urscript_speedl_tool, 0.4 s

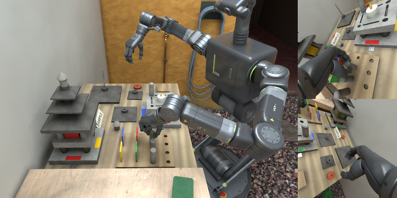R -74 504 1131, 1 100 0, -76 0 -65, 51, tips 15 13 124, 24 79 125, 6 80 125, -10 40 66, -22 39 59. L 17 630 670, 0 100 0, 72 0 -70, 16, tips 16 -32 124, 24 -63 125, 6 -63 125, -10 -40 64, -21 -39 57. Base. Camera 700, 0 56 83, 100 0 0

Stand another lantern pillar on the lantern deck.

speedl(in_tool([0.000, 0.000, 0.000, 0.00, 0.00, 0.00]), a=5) # right
rq_move(118) # right
set_thumb([0.000, 0.000, 0.000]) # right
set_index([0.000, 0.000, 0.000]) # right
set_middle([0.000, 0.000, 0.000]) # right
set_ring([0.000, 0.000, 0.000]) # right
set_little([0.000, 0.000, 0.000]) # right
speedl(in_tool([0.001, 0.002, -0.021, 0.00, 0.00, 0.00]), a=5) # left
rq_move(254) # left
set_thumb([0.000, -0.003, -0.001]) # left
set_index([0.000, 0.006, -0.001]) # left
set_middle([0.001, 0.005, -0.001]) # left
set_ring([0.000, 0.001, -0.010]) # left
set_little([0.001, -0.002, -0.006]) # left
set_base([0.000, 0.000, 0.000])
